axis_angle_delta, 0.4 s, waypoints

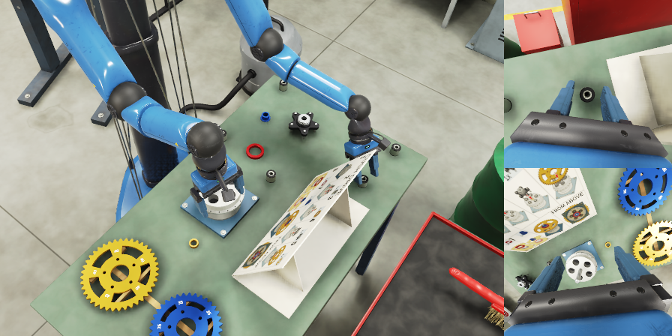R 635 -35 1155, 7 9 -99, 14 -99 -8, 94. L 637 443 932, 49 0 -87, 0 -100 0, 50. Base. Camera 1223 -283 2179, -50 28 -82, 47 88 1

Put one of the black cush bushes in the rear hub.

right position: 0.0 0.0 0.0
left position: 0.1 -0.1 -1.1; rotation: 0.97 -0.01 -0.24 0.6
base: 0.0 0.0 0.0
